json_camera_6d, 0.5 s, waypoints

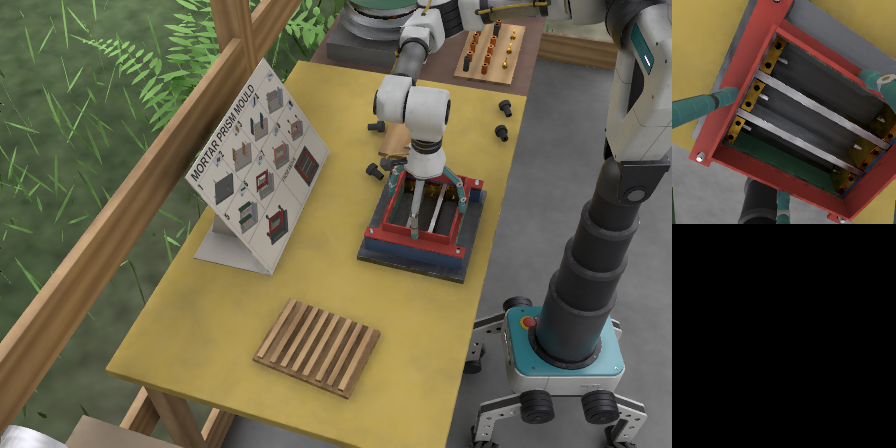R 187 -19 1460, 5 67 74, 32 -71 62, 143, tips 0 -57 200, 77 43 200, -78 44 200. Base. Camera 1166, -4 -67 -74
{"arm": {"position": [0.187, -0.019, 1.460], "rotation": [-0.946, -0.209, 0.249, 0.322, -0.713, 0.623], "gripper": 0.143, "thumb": [0.000, -0.057, 0.200], "index": [0.077, 0.043, 0.200], "middle": [-0.078, 0.044, 0.200]}, "base": [0.000, 0.000, 0.000]}

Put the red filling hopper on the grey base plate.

{"arm": {"position": [0.187, -0.015, 1.464], "rotation": [-0.946, -0.210, 0.248, 0.322, -0.716, 0.620], "gripper": 0.131, "thumb": [0.000, -0.058, 0.200], "index": [0.077, 0.044, 0.200], "middle": [-0.078, 0.044, 0.200]}, "base": [0.000, 0.000, 0.000]}
